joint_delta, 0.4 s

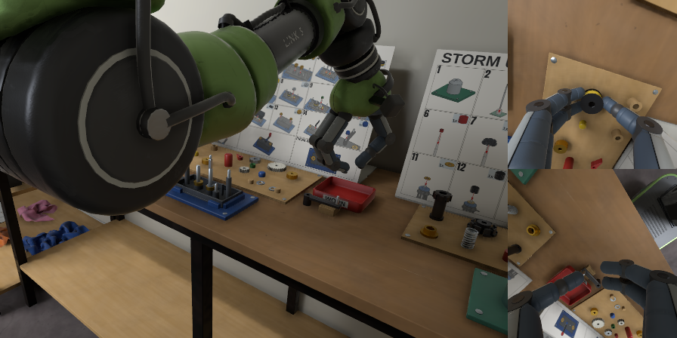R joints -1 -10 119 -23 -76 -145, 451 -254 111, 0 0 -100, -82 58 0, 21, tips 0 -20 129, 12 18 130, -12 19 130. L joints -3 3 91 -11 -55 -162, 553 213 23, 0 0 -100, 98 20 0, 23, tips 0 21 145, 12 -19 146, -12 -19 147. Torso joints 642. Base. Camera -50 -405 302, 78 51 -37, 56 -83 5

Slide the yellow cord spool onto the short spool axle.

R500500500500500500499t500500500i500500500m500500500 L483488544492466512485t500491497i500506499m500506497 B500500500
